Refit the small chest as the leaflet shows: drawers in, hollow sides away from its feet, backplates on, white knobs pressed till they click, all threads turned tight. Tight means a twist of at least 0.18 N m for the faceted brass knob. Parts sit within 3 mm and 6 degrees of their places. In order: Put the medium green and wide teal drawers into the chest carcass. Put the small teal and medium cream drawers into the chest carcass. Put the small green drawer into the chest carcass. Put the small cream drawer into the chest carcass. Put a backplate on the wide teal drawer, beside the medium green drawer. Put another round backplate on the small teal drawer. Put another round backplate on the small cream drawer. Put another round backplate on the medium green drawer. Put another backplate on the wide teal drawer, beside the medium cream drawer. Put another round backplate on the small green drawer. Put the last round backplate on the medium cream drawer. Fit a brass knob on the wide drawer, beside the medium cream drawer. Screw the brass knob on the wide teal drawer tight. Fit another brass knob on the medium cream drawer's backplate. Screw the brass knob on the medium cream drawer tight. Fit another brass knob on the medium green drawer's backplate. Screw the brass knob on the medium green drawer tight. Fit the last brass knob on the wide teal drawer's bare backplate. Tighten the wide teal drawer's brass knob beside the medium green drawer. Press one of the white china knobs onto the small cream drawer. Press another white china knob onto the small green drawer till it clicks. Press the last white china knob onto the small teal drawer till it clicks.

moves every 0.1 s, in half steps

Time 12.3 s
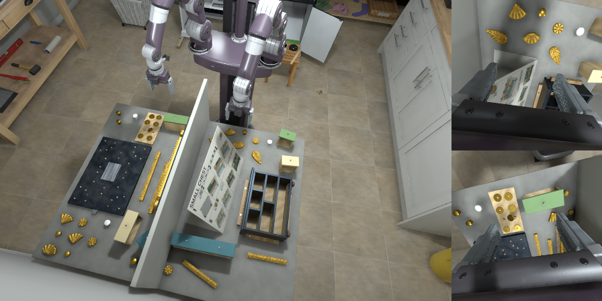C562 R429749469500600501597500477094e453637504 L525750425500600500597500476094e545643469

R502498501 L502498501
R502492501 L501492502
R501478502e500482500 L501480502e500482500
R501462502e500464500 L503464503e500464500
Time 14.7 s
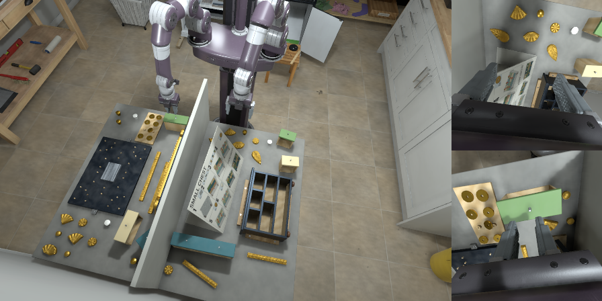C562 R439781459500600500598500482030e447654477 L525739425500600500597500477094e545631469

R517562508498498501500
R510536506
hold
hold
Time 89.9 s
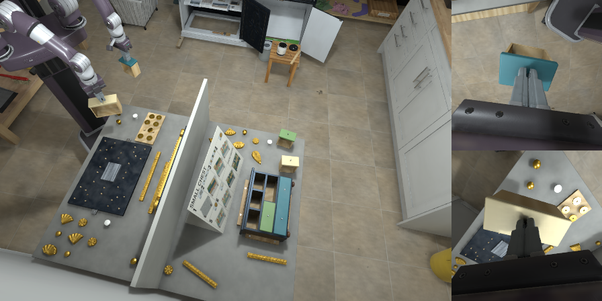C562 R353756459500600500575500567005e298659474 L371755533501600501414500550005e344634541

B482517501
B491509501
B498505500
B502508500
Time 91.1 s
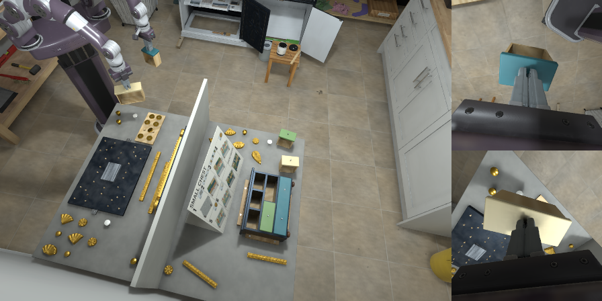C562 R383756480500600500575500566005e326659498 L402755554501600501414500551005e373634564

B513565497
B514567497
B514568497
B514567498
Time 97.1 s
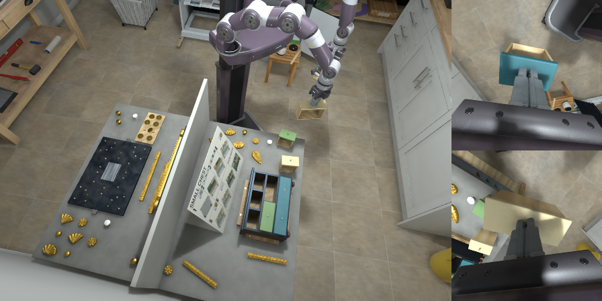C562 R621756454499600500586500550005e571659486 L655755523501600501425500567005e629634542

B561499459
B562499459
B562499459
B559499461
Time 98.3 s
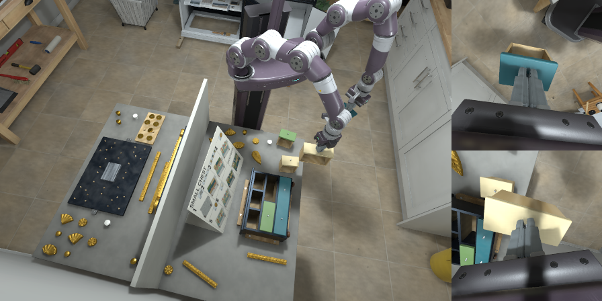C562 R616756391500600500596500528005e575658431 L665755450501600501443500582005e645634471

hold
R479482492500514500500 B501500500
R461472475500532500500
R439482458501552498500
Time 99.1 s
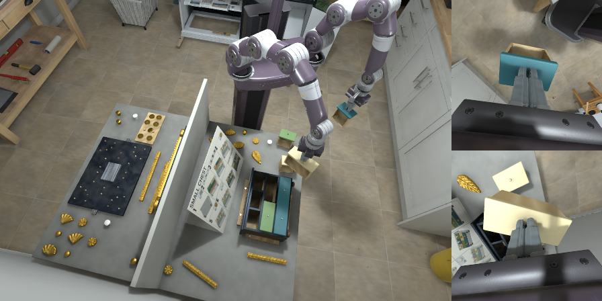C562 R594755376500600500592500462005e564655424 L665755450501600501443500582005e645634471

R413510440499572502500
R413512438499572502500
R412514442498574499500
R413522449498574499500
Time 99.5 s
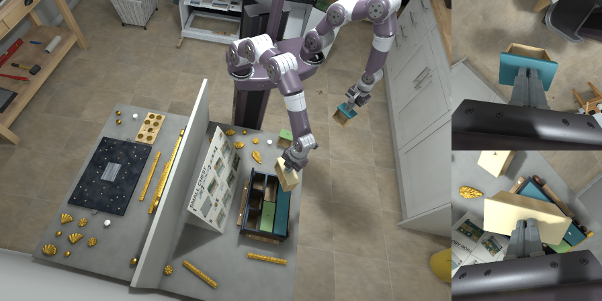C562 R576759364500600500559500420005e554659416 L665755449501600501443500582005e645634471

R416530458498568499500
R439538473499550502500
R464540486499530502500
R485526494
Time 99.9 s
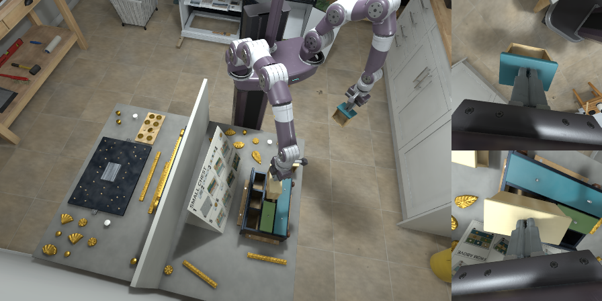C562 R565766358499600501532501405005e548665410 L665755450501600501443500582005e645634471

hold
R499498502498500499500
hold
hold
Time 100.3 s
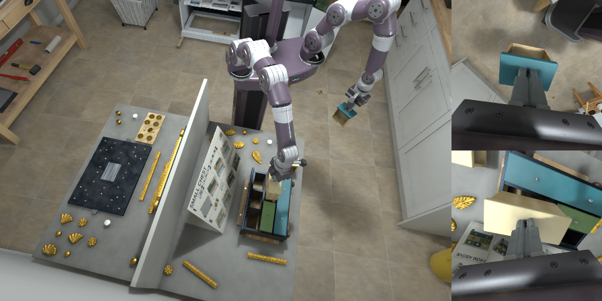C562 R565767358499600500531500405005e548666410 L665755450501600501443500582005e645634471

R501506502502510499500
R506514502502520499500
R504520501502518499500
R501522502
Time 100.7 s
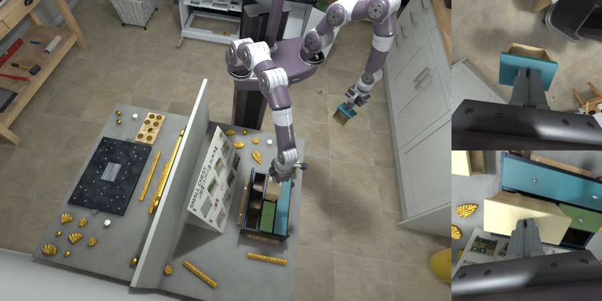C562 R566771358500600502521502402005e548669409 L665755449501600501443500583005e645634471

R499522504
R497518503
R497510503
hold
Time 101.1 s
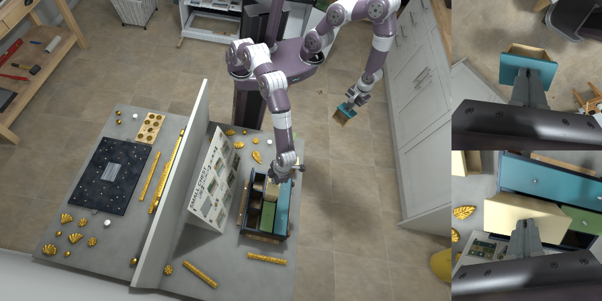C562 R566774358500600501521501402005e549671408 L665755450501600501443500582005e645634471

R499500502
R499498502
R499502502
R499526502
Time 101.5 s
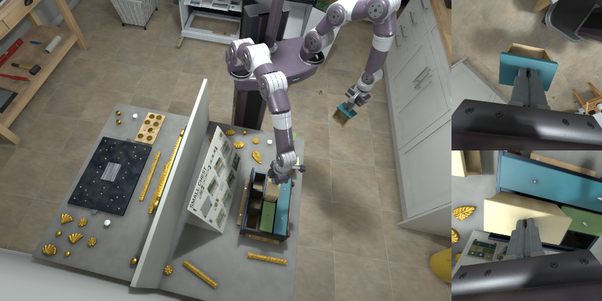C562 R566775358500600502521501402005e549672408 L665755450501600501443500582005e645634471

R499552502
R498568501498500499500
R498568501
R499554504
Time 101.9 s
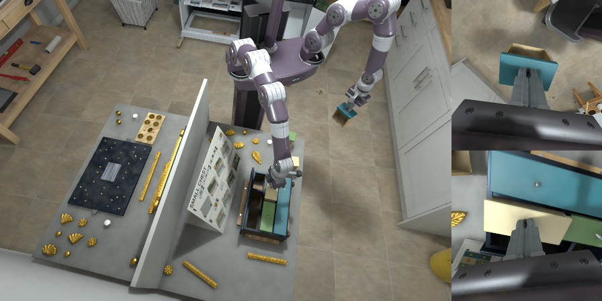C562 R566789358500600501521501402005e549682406 L665755449501600501443500582005e645634471

R499534504
R499514502
hold
hold
hold
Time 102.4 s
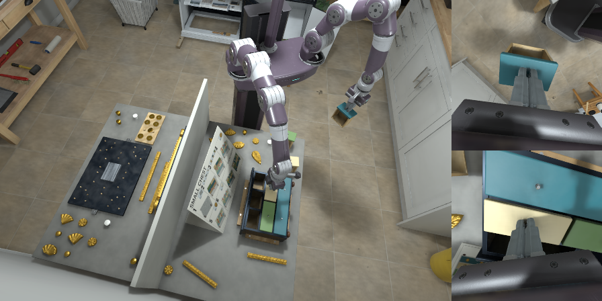C562 R566792358500600501521501402005e550686405 L665755450501600501443500582005e645634471

R498498501500500500538
hold
hold
hold
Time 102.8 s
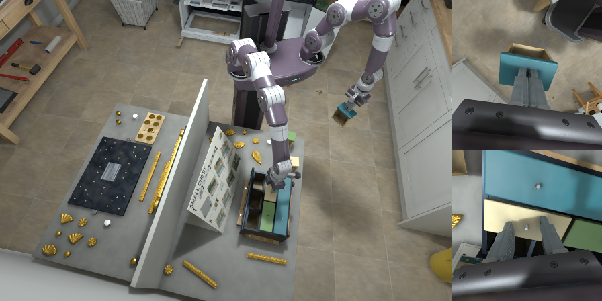C562 R566792358500600501521501402043e550686405 L665755450501600501443500582005e645634471

R500484506500498500500 L501498504
R506456510500496500500 L506498508
R504442530498490499500 L506498510
R492450560500486500500
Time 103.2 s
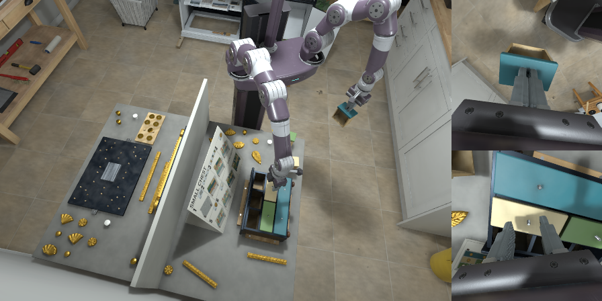C562 R567786360500600500524500403043e550678407 L666755450501600501443500582005e646634471

R473468582500486500500
R456486590500488500500
R446502591502488501500
R441510592502490501500
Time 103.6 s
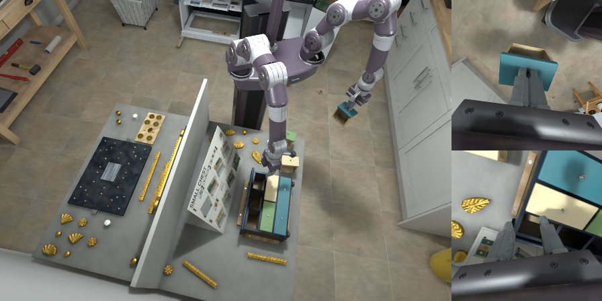C562 R559782378501600500533500406043e547665413 L666755451501600501443500583005e646634471

R441512592502492501500
R442510590502492501500
R440510589499490502500
R440510587499490502500
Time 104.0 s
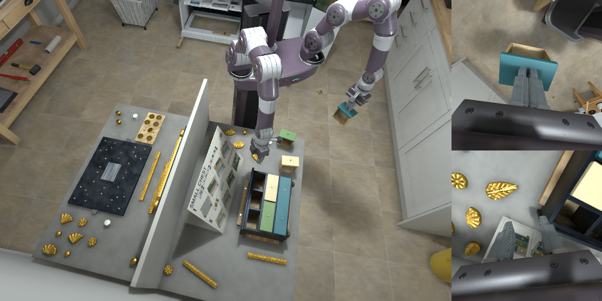C562 R547784396500600500539499408043e541660417 L666755451501600501443500583005e646634471

R440510587502490501500
R438506587502488501500
R443498584500486500500
R452488574500482500500e466484509 Le499500502
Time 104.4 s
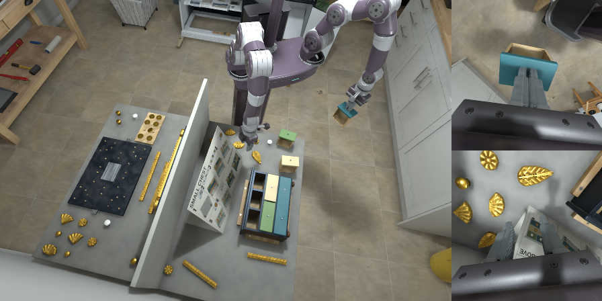C562 R535785414500600499547499412043e534658420 L666755451501600501443500582005e646634471

R466486553500484500500
R482492526
hold
hold
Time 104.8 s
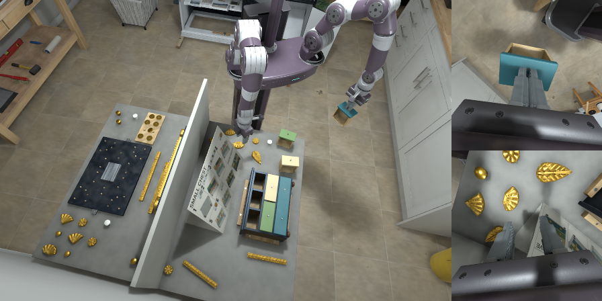C562 R531784421501600499554499416043e530656421 L666755451501600501443500583005e646634471

hold
hold
R499498502
L501498504
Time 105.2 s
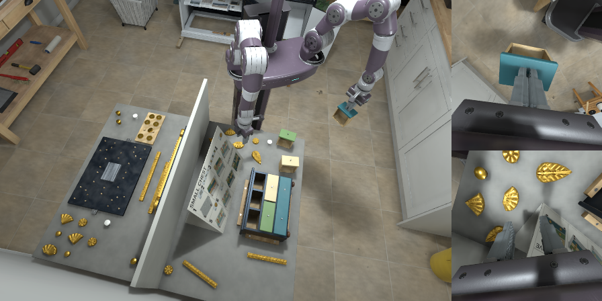C562 R531784421500600500554499416043e530656421 L666755451501600501443500583005e646634471

hold
R499500502
hold
hold
R499498502 B499500499
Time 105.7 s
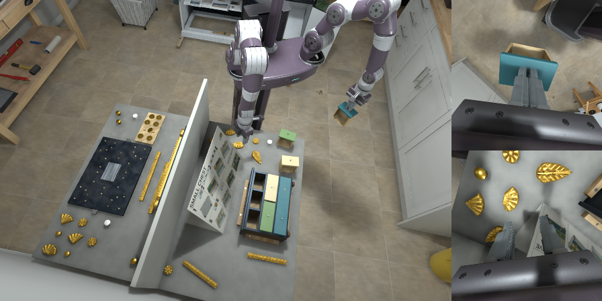C562 R531784421500600500554499416043e531656421 L666755451501600501443500582005e646634471

B492502492
B479506478
B464512463
L499494514 B453516451
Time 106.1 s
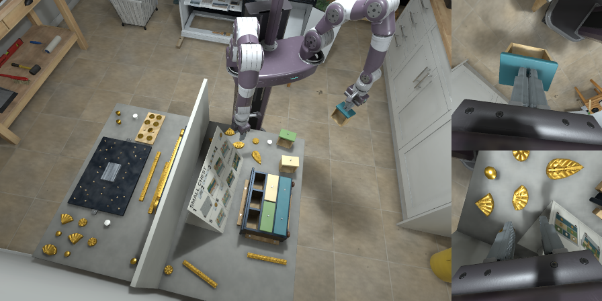C562 R526784429500600500549500413043e526656431 L663756452501600501448499586005e644634475

B446518444
B444519441
B447518444
B454515452
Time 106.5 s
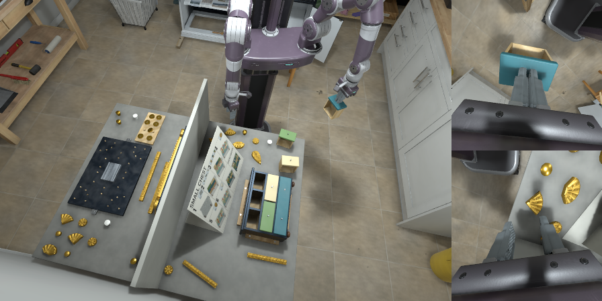C562 R516783464501600499533499406043e515656463 L654755463502600500463500593005e640634487

B465511463
B480507478
B492501488
R498502492502500500500 B492495483
